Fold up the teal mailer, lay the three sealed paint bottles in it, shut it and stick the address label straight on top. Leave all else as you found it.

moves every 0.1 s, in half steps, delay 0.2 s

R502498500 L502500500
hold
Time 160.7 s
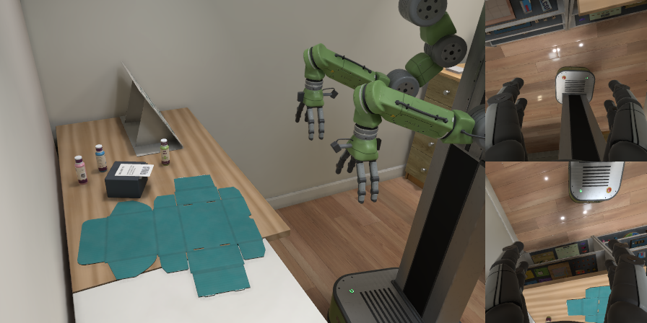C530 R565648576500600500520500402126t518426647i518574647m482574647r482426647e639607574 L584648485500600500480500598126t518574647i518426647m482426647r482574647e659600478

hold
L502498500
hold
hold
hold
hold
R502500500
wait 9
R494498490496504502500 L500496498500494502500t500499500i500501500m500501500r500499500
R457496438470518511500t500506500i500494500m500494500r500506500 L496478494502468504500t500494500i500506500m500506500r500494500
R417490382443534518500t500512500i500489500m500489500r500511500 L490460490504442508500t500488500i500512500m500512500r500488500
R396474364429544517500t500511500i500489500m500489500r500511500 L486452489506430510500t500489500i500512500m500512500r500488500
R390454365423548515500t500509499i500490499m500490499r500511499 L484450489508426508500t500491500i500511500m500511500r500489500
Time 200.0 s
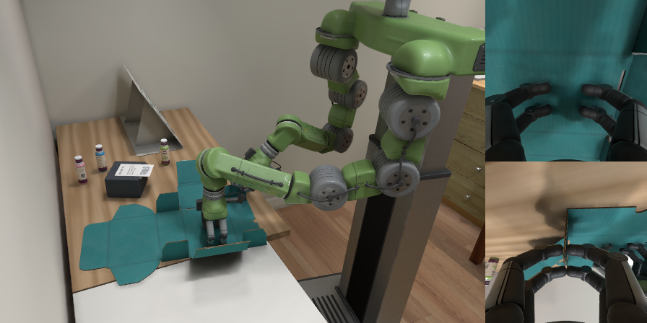C530 R499675518436575483525500403000t518491631i518507631m482507631r482493631e590658576 L484691477498600503525503403040t518528628i518472629m482472630r482527629e560642469

R453490486512500453500t500512490i500481485m500481484r500520484
R451494488512500451500 L504530498502500498500t500500504r500502504
R449502487513500449500t500513492i500480486m500481486r500520486 Lt500500504m500500501
R449508487512500451500 Lt500500505i500501502r500503504
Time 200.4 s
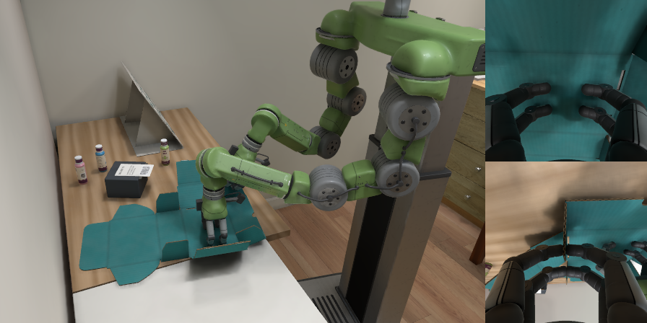C530 R491673516457589489525500403000t519492630i518506630m482505630r482495630e572655561 L484691477498600502525503403040t518528629i518472630m482472630r482527629e560642469

R453516490510500461500 Lm500501501
R455520490508498473500 Lt500501505i500501502r500504504
R459524492505498484500e452474480 Lm500501501r500504504
R461526492t500510494i500485491m500485490r500516490e471490489 Lt500501505r500505504
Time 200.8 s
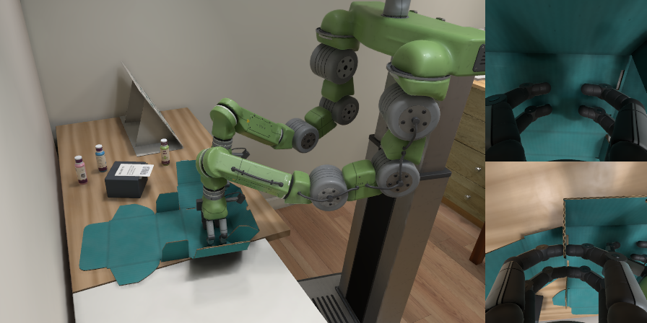C530 R483674513490599497524499403000t519492630i518506629m482505629r482495630e551642549 L484691477498600502525503403040t518527630i518471630m482471631r482527630e560642469

R464530493500500500500t500503498i500494497m500494497r500506497e488500495 Le506522499
R470530495t500499500i500500501m500500501r500500501
R482522498i500501500m500501500r500499500 Lt500501505r500505504
Rt500498500i500502500m500501499r500499499
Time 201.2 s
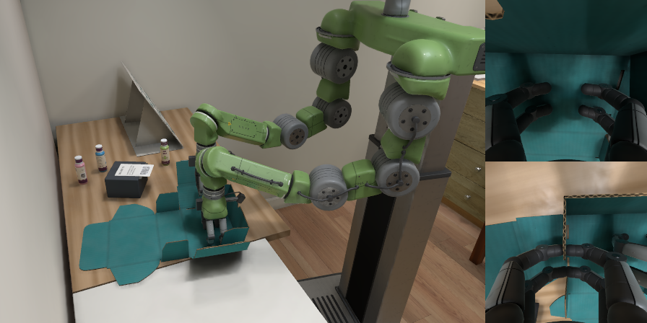C530 R475678512497600499525500403000t519492630i518506629m482505630r482495630e542638545 L484691477498600502525503403040t518528630i518472631m482472631r482527630e560643469

Rt500498500i500503500m500502499r500498499 Lr500506504
R496498498t500494500i500506500m500506499r500493499
R496474498t500493500i500508501m500509500r500491500 Lt500501505m500501500
R494448497i500507501 Lm500500499
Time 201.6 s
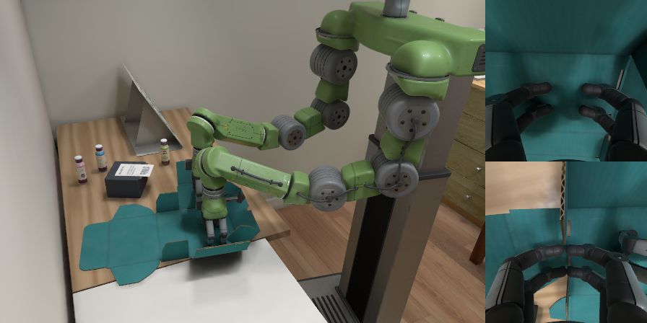C530 R473680512497600499525500403003t519490630i518508629m482508630r482493630e541639545 L484691477498600502525502403040t518528630i518472631m482472631r482527630e560643469

R486442497t500498501m500505501r500495501 L504534498r500507504
R472452494
R443476487500500502500 Li500500501
R415498480500500504500i500501500
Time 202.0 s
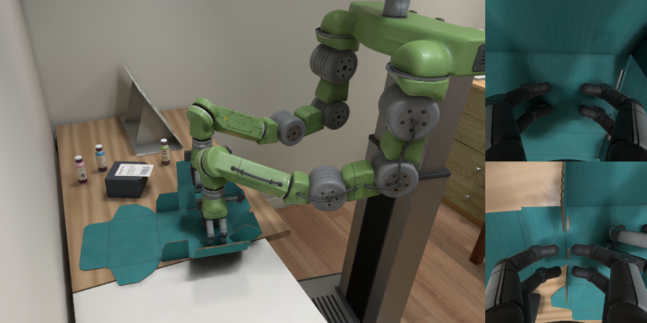C530 R472671511496600499525500403017t519483630i518516630m482516630r482484630e539633544 L484691477498600502525502403040t518528631i518472631m482473630r482527630e560643470

R400510477500500504500e426478473 Le510514497
R396514477498500504500 Lt500502505r500508504
R402514477497500506500
R415512480
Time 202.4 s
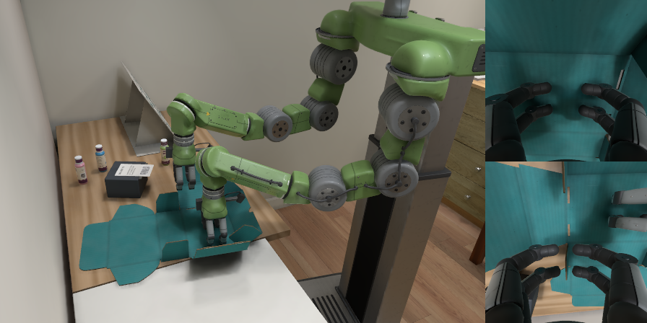C530 R457669508495600499525500403018t519483631i518517631m482516630r482483631e526628539 L484691477499600502525502403040t518528631i518472631m482472630r482527630e560643470

R439510487497500506500 L504534498
R464506493 Lr500508504
R484504497
Lt500501504r500509504
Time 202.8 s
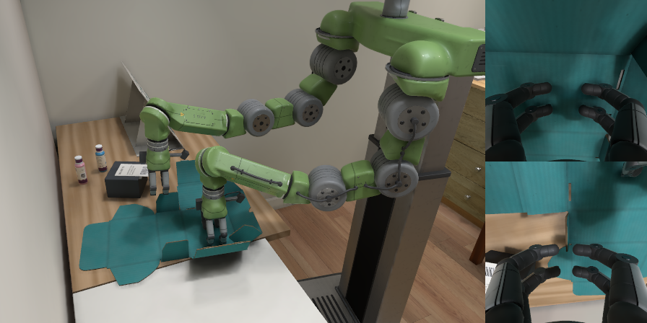C530 R439671504493600498525500403018t519483631i518517631m482516630r482483631e513622535 L484691477499600502525502403040t519528631i518472631m482472630r482527630e560643470

Li500499500
hold
hold
Li500499501
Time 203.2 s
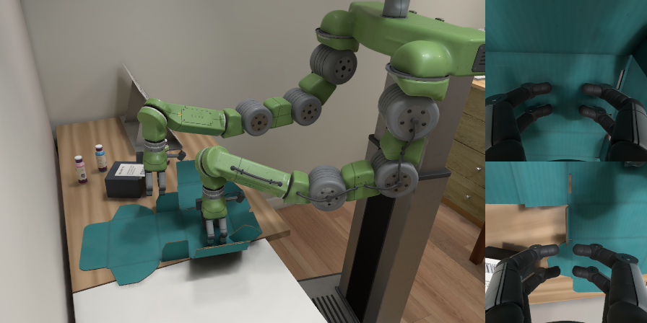C530 R438671503491600497525500403018t519483631i518517631m482516630r482483631e512621535 L484691477499600502525502403040t519528630i518473631m482472630r482528630e560643470

R496504498 Lt499501504
R492506497 Lr500510505
hold
hold
Li500498501
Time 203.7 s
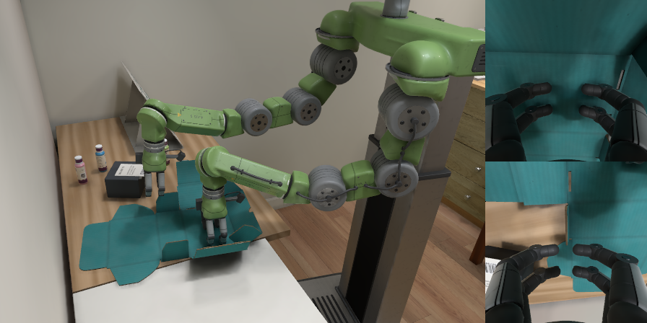C530 R437671503491600497525500403018t519483631i518517631m482516630r482483631e512621535 L484691477499600501525502403039t518528630i518472630m482472630r482528630e560643470

hold
R498504498 Lt500500504
R496516496 Lr500510505
R495526493 Li500498502
R494532495 Lr500511506
R494532497
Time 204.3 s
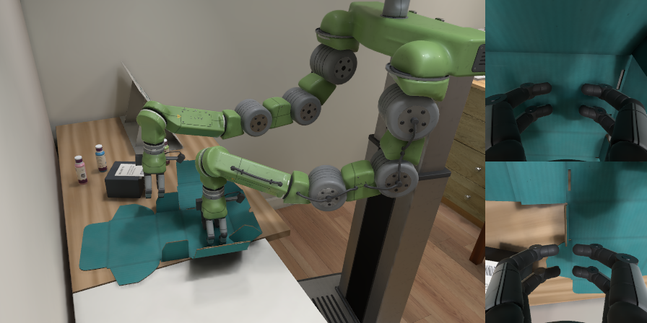C530 R437673503491600497525500403018t519483631i518517631m482516630r482483631e512622535 L484691477498600501525502403039t518528630i518472630m482472630r482528630e560643470

R494534497
R494530497t500503500i500497500m500497500r500503500
R496520498t500505500i500495500m500495500r500505500
Rt500505500r500505500 Li500497502
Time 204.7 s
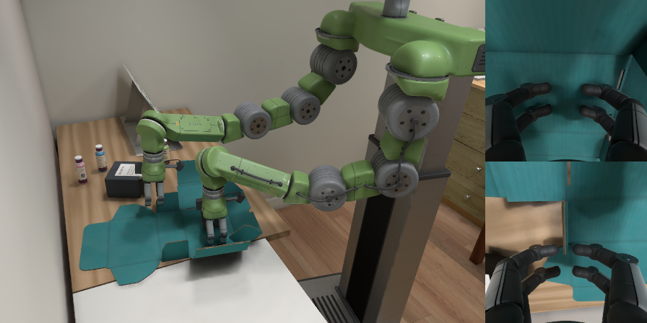C530 R436680502492600497525500403018t519483631i518517631m482516631r482483631e511624534 L484691477498600502525502403039t518528630i518472630m482472630r482528630e560643470

R498502500t500504500i500495500m500495500r500505500 Lr500512506
Rt500503500i500495500m500495500r500505500 Lt501500503
Rt500503500i500495500m500495500r500505500
Rt500504500i500495500m500495500r500505500
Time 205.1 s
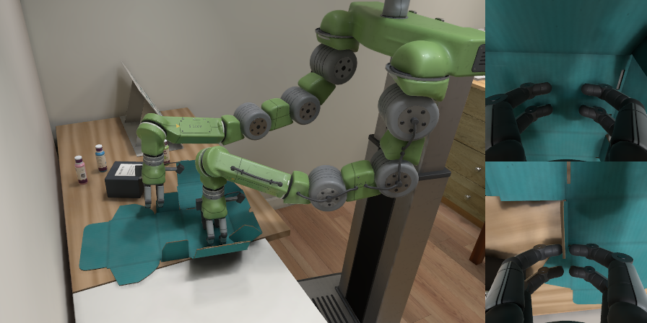C530 R436681502491600497525500403007t519489631i518511631m482511631r482489631e511624534 L484691477498600502525502403039t518528630i518472630m482472630r482528630e560643470

Rt500504500i500495500m500495500r500505500
Rt500501498i500497498m500497498r500504498
Rt500506494i500489492m500490492r500511492 Lt500500503
Rt500511491i500482486m500483487r500517486
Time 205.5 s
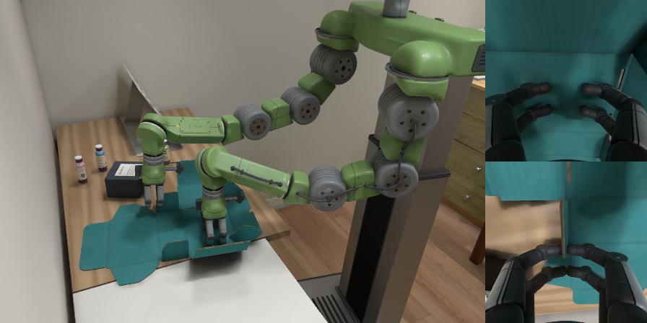C530 R436681502491600497525500403000t519492632i518508631m482507631r482493632e511625534 L484691477498600502525502403040t519528630i518472630m482472630r482528630e560643470

Rt500513491i500481486m500481486r500519485
Ri500480486r500519486
Lt499500503
Lr500512507
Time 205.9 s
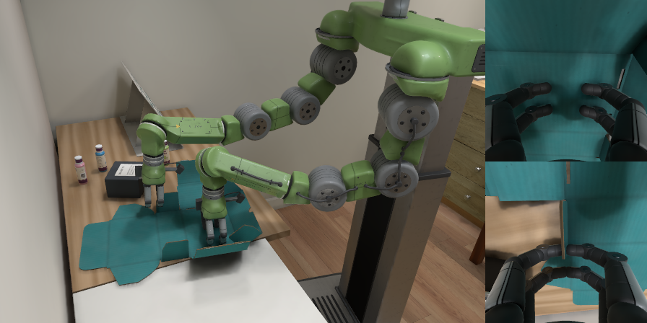C530 R436682502491600497525499403000t519493630i518507630m482505629r482495629e511625534 L484691477498600502525502403040t519528630i518472630m482472630r482528630e560643470

Rr500519487
R500498502 Li500497502
R510488503
R522478506
R532474507
R535476509502500502500
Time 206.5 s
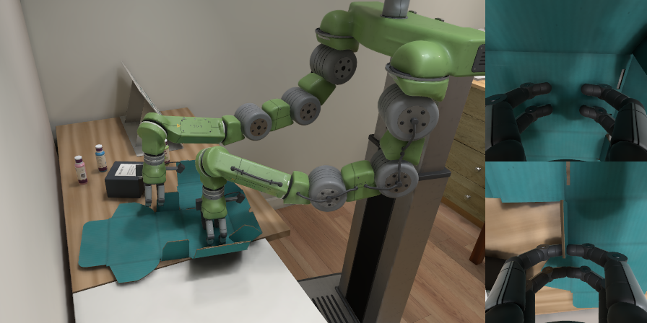C530 R437680502491600497525499403000t519493630i518507630m482505629r482495629e512625535 L484691477498600502525502403039t518527630i518472630m482472630r482528630e560643470

R537480509496500520500
R541484510490500541500
R547488512487500553500 Lt500501503i500496503
R549494514487500557500
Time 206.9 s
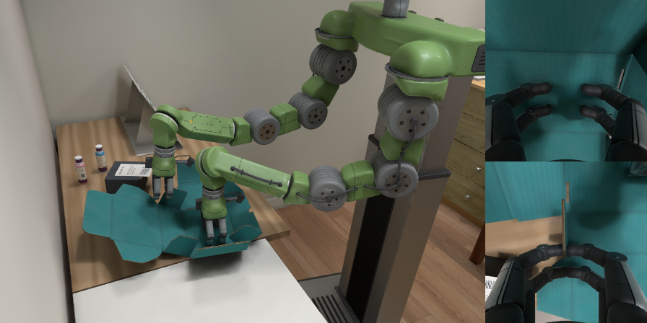C530 R443675504484599496525500403000t519493630i518507630m482505629r482495629e521632538 L484691477498600502525502403039t518527630i518472630m482472630r482528630e560643470

R547506512488500549500 Lr500512508
R545514512489500537500
R541524512494500520500
R537530511
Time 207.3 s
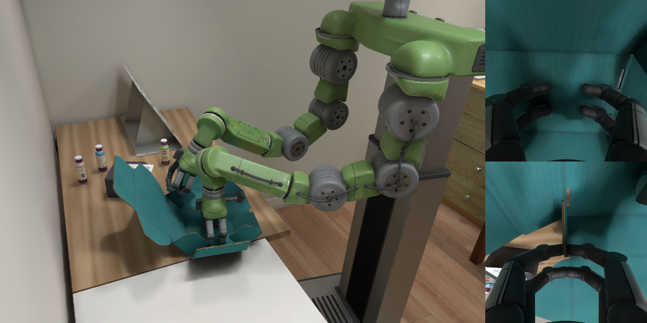C530 R452671506446583486525500403000t519493630i518507630m482505629r482495629e547651547 L484691477498600502525502403039t518527630i518472631m482472630r482528630e560643470

R528534506 Lt501501502
R516534503
R506530503 Lt501502502
R500524500 Li500496502
